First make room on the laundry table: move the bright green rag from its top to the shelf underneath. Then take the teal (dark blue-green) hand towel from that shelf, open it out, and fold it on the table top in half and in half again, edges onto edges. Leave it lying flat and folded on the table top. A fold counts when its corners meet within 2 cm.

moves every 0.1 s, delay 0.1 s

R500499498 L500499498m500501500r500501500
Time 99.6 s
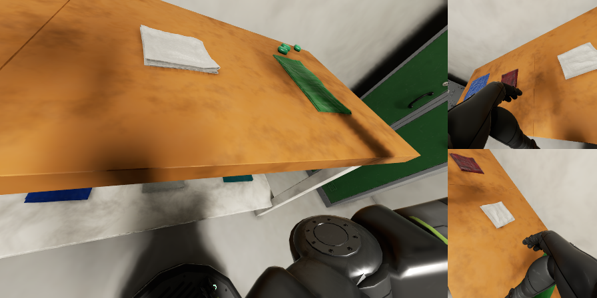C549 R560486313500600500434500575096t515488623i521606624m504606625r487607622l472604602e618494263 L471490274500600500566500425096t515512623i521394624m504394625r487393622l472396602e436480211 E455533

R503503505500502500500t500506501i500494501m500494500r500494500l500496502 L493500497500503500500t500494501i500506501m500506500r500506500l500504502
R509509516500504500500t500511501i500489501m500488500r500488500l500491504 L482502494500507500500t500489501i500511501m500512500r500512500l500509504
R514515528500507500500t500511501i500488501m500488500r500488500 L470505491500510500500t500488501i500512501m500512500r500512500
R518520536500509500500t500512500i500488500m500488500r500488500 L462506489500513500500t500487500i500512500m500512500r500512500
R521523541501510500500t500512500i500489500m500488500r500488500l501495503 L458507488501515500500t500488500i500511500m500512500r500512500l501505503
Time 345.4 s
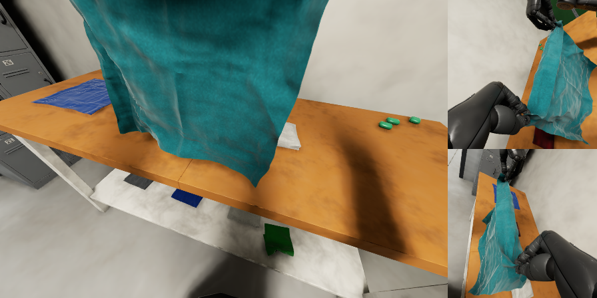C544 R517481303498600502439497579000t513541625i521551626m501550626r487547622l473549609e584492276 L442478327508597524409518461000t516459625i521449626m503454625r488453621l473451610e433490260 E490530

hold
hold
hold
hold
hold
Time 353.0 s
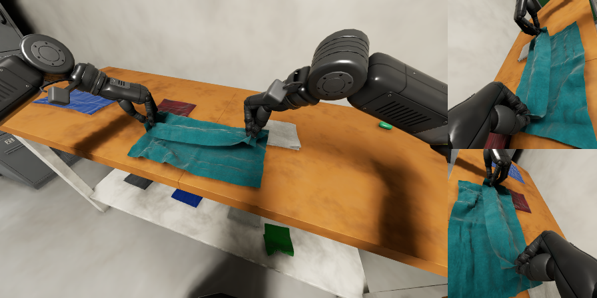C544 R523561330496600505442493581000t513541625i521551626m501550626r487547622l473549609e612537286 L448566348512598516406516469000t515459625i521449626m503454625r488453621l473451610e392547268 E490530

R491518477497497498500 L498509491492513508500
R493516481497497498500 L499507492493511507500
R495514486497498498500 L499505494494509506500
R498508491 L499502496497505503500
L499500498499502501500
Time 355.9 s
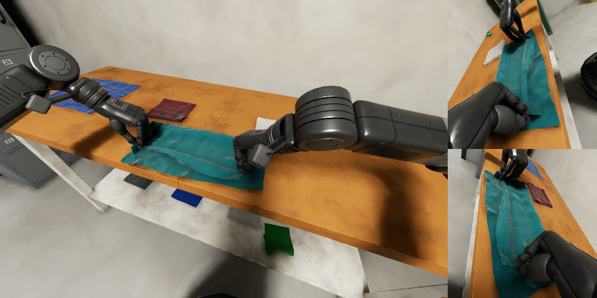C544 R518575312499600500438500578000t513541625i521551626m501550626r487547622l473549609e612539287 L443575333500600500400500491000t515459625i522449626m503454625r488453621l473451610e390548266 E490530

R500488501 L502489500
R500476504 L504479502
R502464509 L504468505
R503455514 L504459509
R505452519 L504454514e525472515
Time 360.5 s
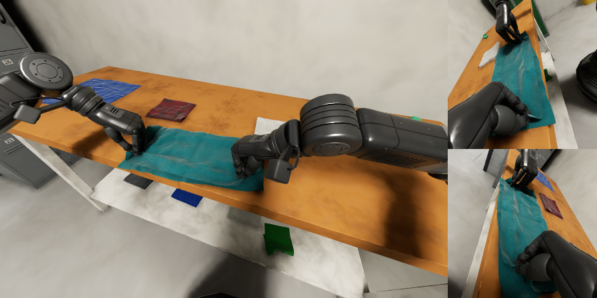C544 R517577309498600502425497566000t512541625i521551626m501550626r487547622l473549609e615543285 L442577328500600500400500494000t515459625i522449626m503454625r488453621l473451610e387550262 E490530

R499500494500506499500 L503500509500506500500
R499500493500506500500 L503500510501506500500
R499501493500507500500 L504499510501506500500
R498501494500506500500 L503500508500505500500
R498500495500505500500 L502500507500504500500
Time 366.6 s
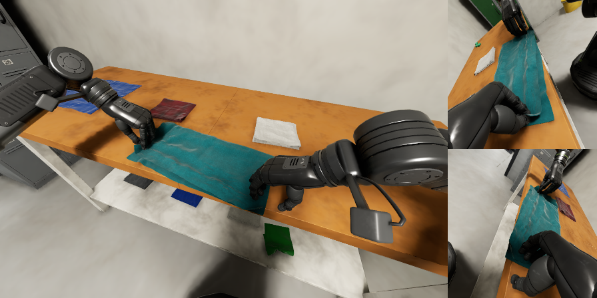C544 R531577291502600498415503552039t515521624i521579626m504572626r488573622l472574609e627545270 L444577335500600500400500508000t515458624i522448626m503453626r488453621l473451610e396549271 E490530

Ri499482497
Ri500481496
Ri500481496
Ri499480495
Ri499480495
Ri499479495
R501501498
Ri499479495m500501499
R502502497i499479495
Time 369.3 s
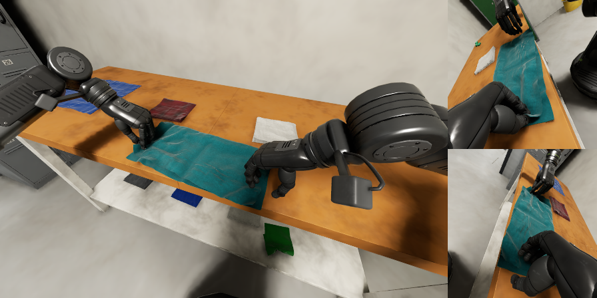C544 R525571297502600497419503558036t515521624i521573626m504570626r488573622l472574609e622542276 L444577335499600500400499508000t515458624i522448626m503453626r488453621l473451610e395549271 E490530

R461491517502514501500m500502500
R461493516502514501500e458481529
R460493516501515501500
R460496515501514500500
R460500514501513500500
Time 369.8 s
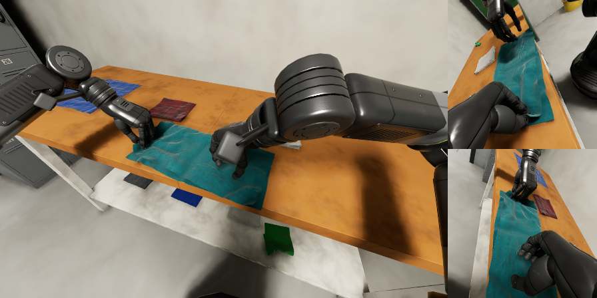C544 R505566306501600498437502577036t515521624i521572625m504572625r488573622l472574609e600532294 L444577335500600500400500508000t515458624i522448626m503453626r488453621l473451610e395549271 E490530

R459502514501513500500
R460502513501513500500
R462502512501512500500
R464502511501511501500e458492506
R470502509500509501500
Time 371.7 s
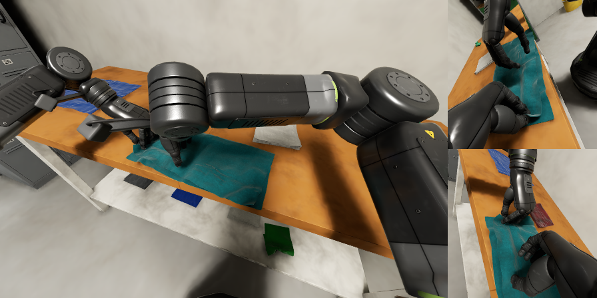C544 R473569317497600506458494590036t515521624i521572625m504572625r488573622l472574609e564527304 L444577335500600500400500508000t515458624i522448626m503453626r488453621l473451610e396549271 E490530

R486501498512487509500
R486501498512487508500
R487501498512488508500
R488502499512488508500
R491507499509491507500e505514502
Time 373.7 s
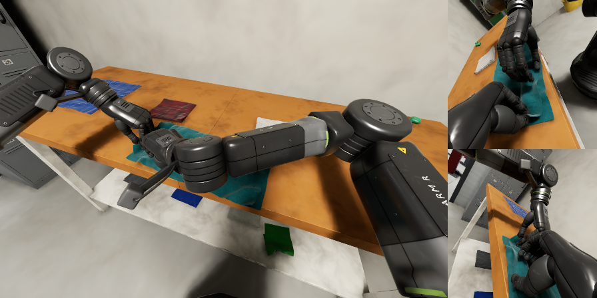C544 R462575317470590531437457565035t515522624i521572625m504572625r488573622l472574609e569540307 L444578335500600500400500508000t515458624i522448626m503453626r488453621l473451610e396549271 E490530

hold
Rt500499500
Rt500498500
hold
R501500499
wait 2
R500500500t500497500 L501494499
L502489499
L503484498
R501500499 L504483496
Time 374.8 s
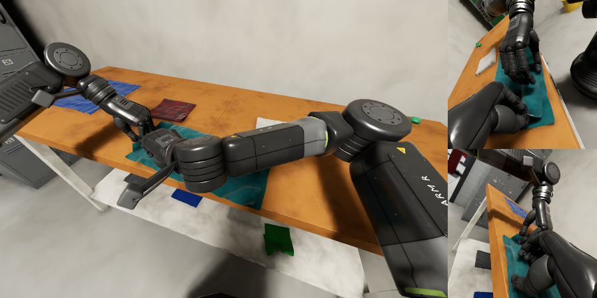C544 R462575317470590531437457565035t515522624i521572625m504572625r488573622l472574609e569540307 L444575335500600500400500508000t515458624i522448626m503453626r488453621l473451610e396548271 E490530

L503486492
L501493489
L499501488
L499506489
Rt499497501 L499510492
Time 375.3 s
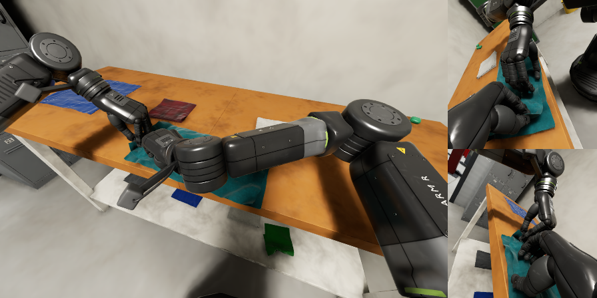C544 R462575317470590531437457565035t515522624i521572625m504572625r488573622l472574609e569540307 L444572330499600500400499508000t515458624i522448626m503453626r488453621l473451610e394547269 E490530

L500510496
Rt500496501 L500509499
L501505500
L501502500
hold
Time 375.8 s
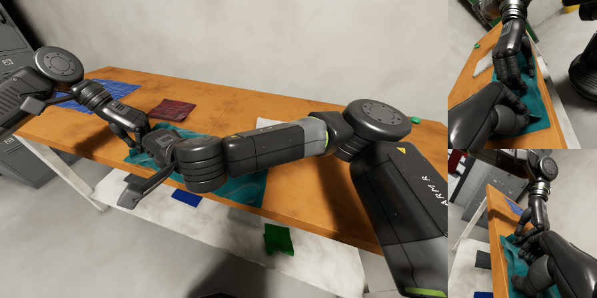C544 R462575317470590531437457565035t515522625i521572625m504572625r488573622l472574609e569540307 L444576329500600500400500508000t515458624i522448626m503453626r488453621l473451610e392550267 E490530

hold
Rt500495500
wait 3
L502498499
hold
Rt500496501
hold
hold
R504489499
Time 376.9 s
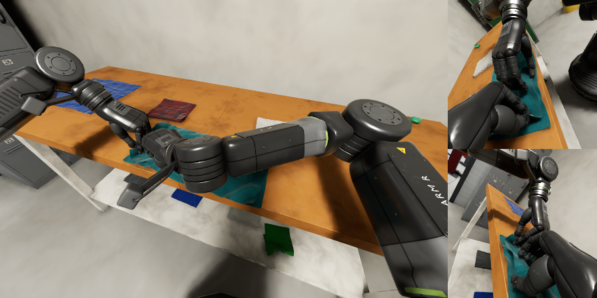C544 R462575317470590531437457565036t515521624i521572625m504572625r488573622l472574609e569540307 L444576329500600500400500508000t515458624i522448626m503453626r488453621l473451610e392550267 E490530

R510479498499499498500
R521479495495498494500t500499500 L501500499
R532487491491496491500t500503500e528480490
R537494490490495489500t500503499e532484489 L501500499
R538497490490495488500e528486488 L501500499
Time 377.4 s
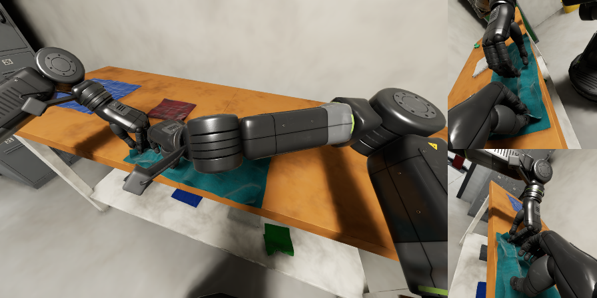C544 R470569315476594523432466565039t515518625i521572625m504572625r488573622l472574609e577533304 L444577329500600500400500508000t515458624i522448626m503453626r488453621l473451610e392550267 E490530

R538500490489495488500 L500501499
R538501489490495489500
R538506489492494491500
R537509489494492493500 L501500499
R535511489495492494500 L501501499
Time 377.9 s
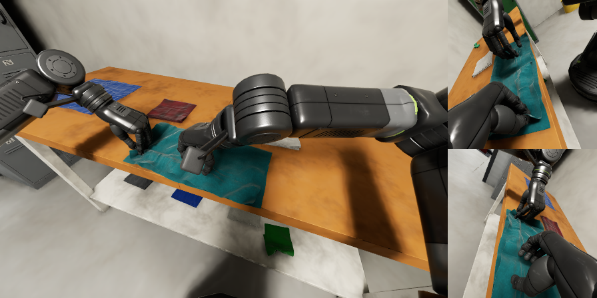C544 R490570309494600505422492562036t515521624i521572625m504572625r488573622l472574609e592530298 L444577329500600500400500508000t515458624i522448626m503453626r488453621l473451610e392551267 E490530

R532510490496493494500
R526509492497495495500
R519506493498496496500
R510503496
hold
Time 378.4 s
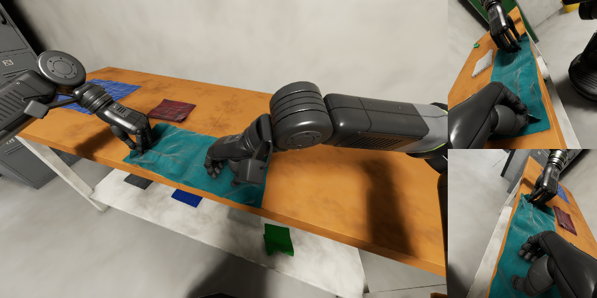C544 R506575304503600498415503553036t515521624i521572625m504572625r488573622l472574609e604535292 L444578329500600500400500508000t515458624i522448626m503453626r488453621l473451610e391551267 E490530

hold
hold
hold
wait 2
R499499499
hold
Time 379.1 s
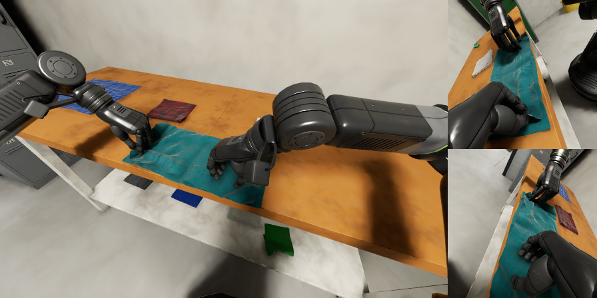C544 R507576304503600498415504552036t515521624i521572625m504572625r488573622l472574609e605535292 L444578329500600500400500508000t515458624i522448626m503453626r488453621l473451610e392551267 E490530

hold
hold
R501502499e502499499 L500501498
R501505498 L499502498
hold
R500501499
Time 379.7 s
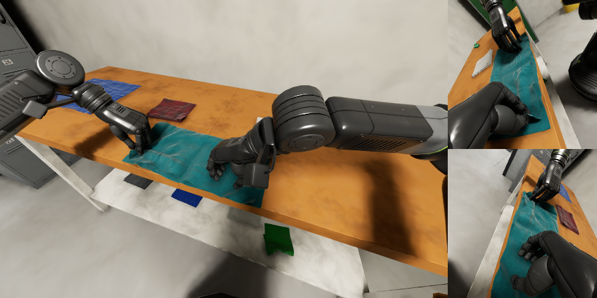C544 R507577304503600498415504552036t515521624i521572625m504572625r488573622l472574609e605534291 L444578329500600500400500508000t515458624i522448626m503453626r488453621l473451610e391551267 E490530

hold
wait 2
R501500499
R502500499
R505500499
R507500499
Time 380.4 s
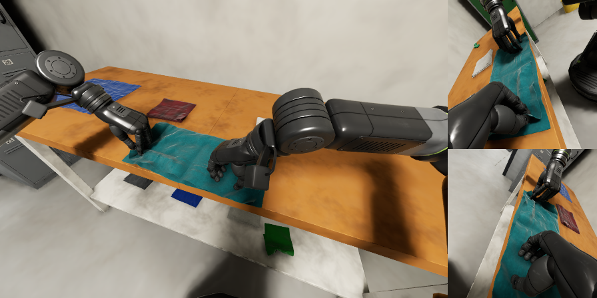C544 R507577304503600498415504552036t515521624i521572625m504572625r488573622l472574609e605535291 L444578329500600500400500508000t515458624i522448626m503453626r488453621l473451610e391551267 E490530

R510500499
R512501499
R514501499
R516500498m500498500
R519500497
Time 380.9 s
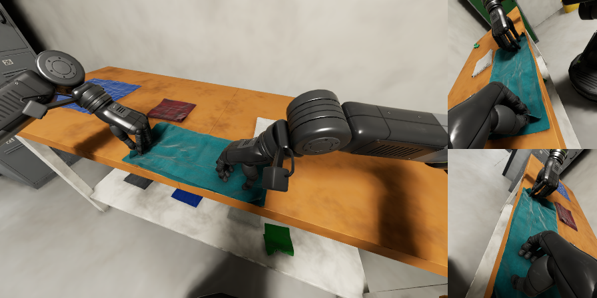C544 R513577304503600499415503552038t515521624i521572625m504575626r488573622l472574609e610536288 L444578329500600500400500508000t515458624i522448626m503453626r488453621l473451610e391551267 E490530

R519500497m500496499
R518500495
R518500494
R519499493m500495499
R519500493m500492499
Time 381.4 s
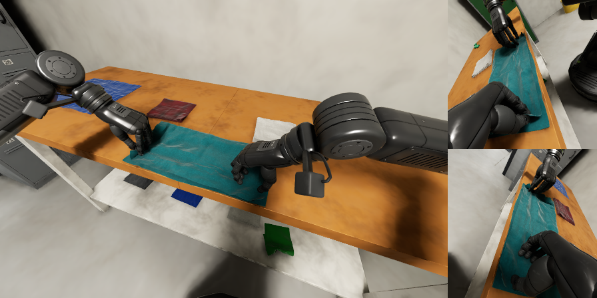C544 R522577302503600499415503552039t515521624i521572625m504579626r488573622l472574609e618539281 L444578329500600500400500508000t515458624i522448626m503453626r488453621l473451610e391551267 E490530

R517501493m500488498
R516501494499500499500m500483496
R514501494m500478495
R512501496m500474494
R508501497m500471493
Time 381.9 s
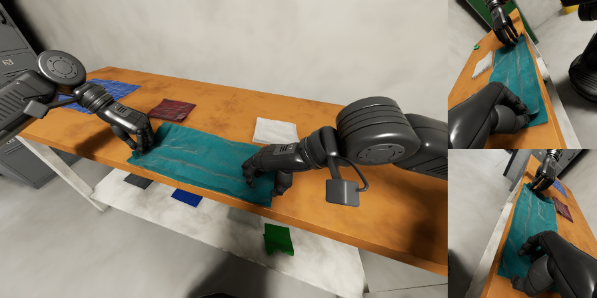C544 R529577300502600499414502551044t515521624i521572625m504588628r488573622l472574609e625542273 L445577329501600500400501509000t515458624i522448626m502449627r488453621l473451610e391551267 E490530

Rm500468491
Rm500466490
Rm501465489
R504501498m501464487
Rm500492497
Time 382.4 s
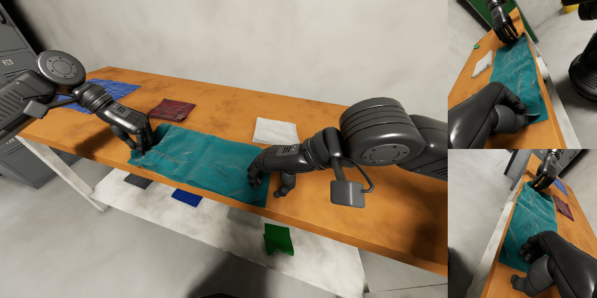C544 R531577299503600498414503551029t515521624i521573625m505558620r488573622l472574609e626542272 L444577329500600500400500508000t515457624i522448626m503452626r488453621l473451610e391551267 E490530

Rm499514506 L499502499
Rm500517507
Rm500514505
hold
R496495501 L499501499
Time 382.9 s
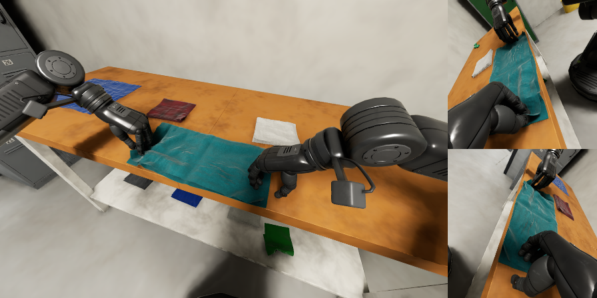C544 R531577299503600498415504552035t515521624i521572625m504570624r488573622l472574609e626542272 L444577329500600500400500508000t515457624i522448626m503452626r488453621l473451610e391551267 E490530

R488487506 L499499499
R480478512 L499497499e500495500
R475473517 L499495499
R473475522501499501500 L499494498
R473484528501496502500 L501496496
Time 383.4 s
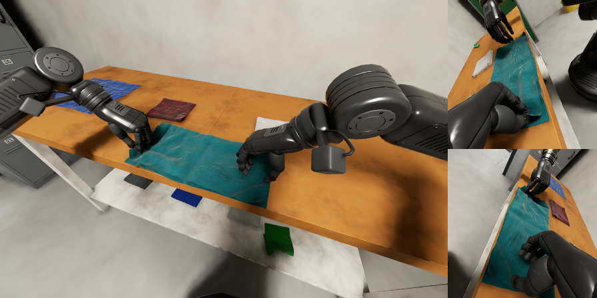C544 R522568305503600498414504552036t515521624i521572625m504572625r488573622l472574609e619537279 L444576329499600500400499508000t515457624i522448626m503453626r488453621l473451610e391549267 E490530

R473492532502494504500e476497521 L502498495
R473496534502493505500e477499519 L502500496
R473497534503492505500 L502502496
R474497533503493504500 L501504497
R476497530502494504500 L500504498
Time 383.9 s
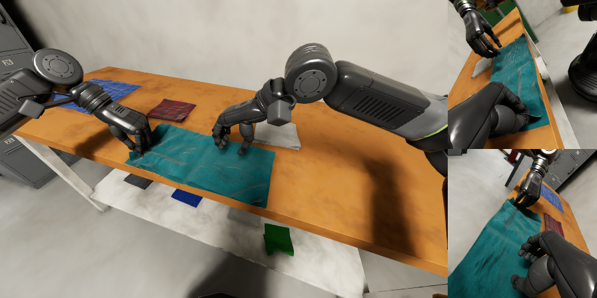C544 R508565323497600501409497541036t515521624i521572625m504572625r488573622l472574609e606536291 L445577327500600500400500508000t515457624i522448626m503453626r488453621l473451610e390550266 E490530

R481497523502495504500 L500503498
R487498515502496503500 L501503498
R495498507
R499499501 L500502499
hold
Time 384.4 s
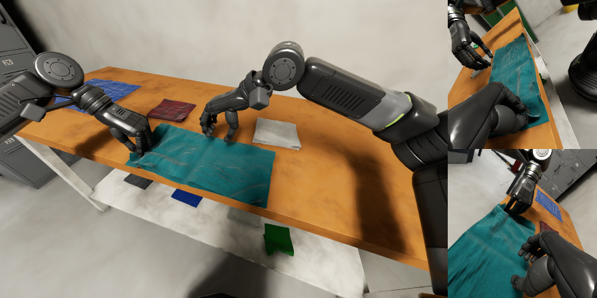C544 R500564332492600503407492535036t515521624i521572625m504572625r488573622l472574609e597538297 L445578327500600500400500508000t515457624i522448626m503453626r488453621l473451610e390550266 E490530

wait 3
L500501498
L499501497499499500500
L499500495500498500500
L498500492500498500500
L498501490500498500500
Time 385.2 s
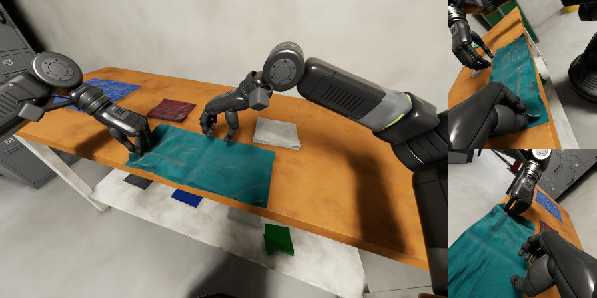C544 R500564332492600503407491535036t515521624i521572625m504572625r488573622l472574609e597538297 L444578326500600500400500506000t515457624i522448626m503453626r488453621l473451610e389550265 E490530

L497500489500497500500
L497500488500496500500
L497501488499496500500
L497500488499497500500
L497500489500497500500
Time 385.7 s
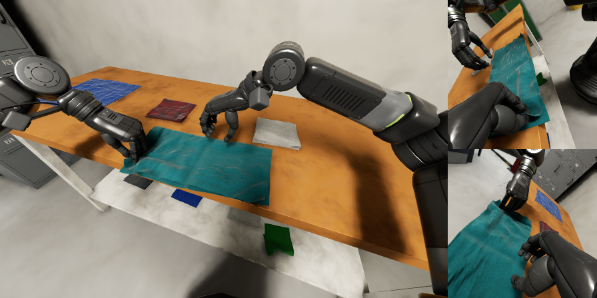C544 R500564332492600503407491535036t515521624i521572625m504572625r488573622l472574609e598538297 L443578321500600500400500501000t515457624i522448626m503453626r488453621l473451610e385551260 E490530

L498500492
L499500495500499500500
hold
hold
L499500500
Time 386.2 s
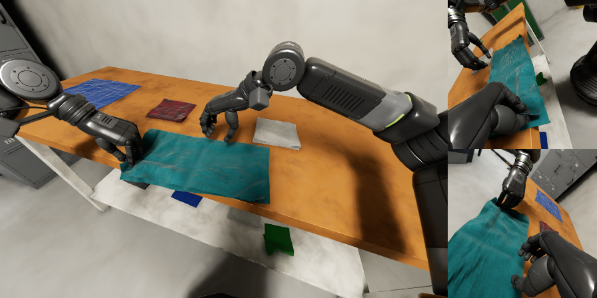C544 R500564332492600503407491535036t515521624i521572625m504572625r488573622l472574609e598538297 L442578318500600500400500498000t515457624i522448626m503453626r488453621l473451610e382552257 E490530

L498499500t503477488i498516493m502503496r499495501l499496500
Lt501498497i499497500m500491499r500489501l498487501
L498498500t499517500i499485500m500481500r499481501l499481500
L498497500t499521501i498481500m500476502r500478501l500481500
L498497500t500522501i498481498m501483500r500486499
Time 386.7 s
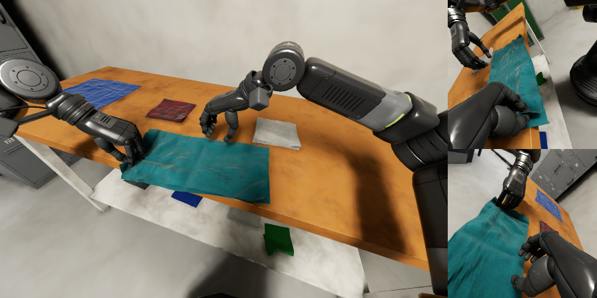C544 R500564332492600503407492535036t515521624i521572625m504572625r488573622l472574609e598538297 L441578318500600500400500498000t515459623i522444626m503445625r487443622l471439610e382552257 E490530

L499497500t500510501i499491499r501493499l501493499
L499497500t500502500i500498499m500499499
hold
L500499499
hold
